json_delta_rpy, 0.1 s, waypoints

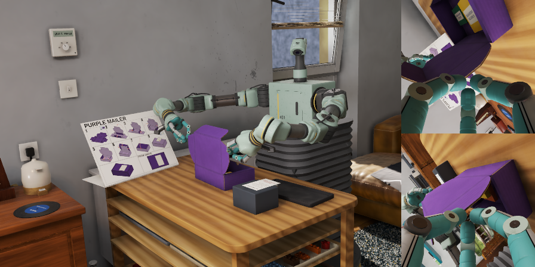R 596 -164 915, 6 86 -50, -88 -19 -44, 6, tips 0 -11 147, 9 6 146, -10 5 147. L 621 209 915, -6 -87 -50, 4 50 -87, 6, tips 0 11 147, 9 -6 146, -9 -5 146. Base. Camera 1606 1416 1312, -56 -81 -20, -81 58 -6

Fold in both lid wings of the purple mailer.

{"right": {"position": {"x": -0.1, "y": -0.2, "z": 0.2}, "rotation": {"roll": 0.0, "pitch": 0.1, "yaw": 0.0}, "thumb": {"thumb_x": 0.0, "thumb_y": -0.2, "thumb_z": 0.1}, "index": {"index_x": 0.4, "index_y": -0.2, "index_z": 0.5}, "middle": {"middle_x": -0.2, "middle_y": 0.0, "middle_z": 0.1}}, "left": {"position": {"x": -0.6, "y": -0.1, "z": 0.8}, "rotation": {"roll": -0.1, "pitch": 0.0, "yaw": 0.0}, "index": {"index_x": -0.7, "index_y": 0.2, "index_z": -0.7}, "middle": {"middle_x": -0.3, "middle_y": -0.2, "middle_z": 0.2}}, "base": {"forward": -0.2, "left": 0.0, "turn_left": 0.0}}
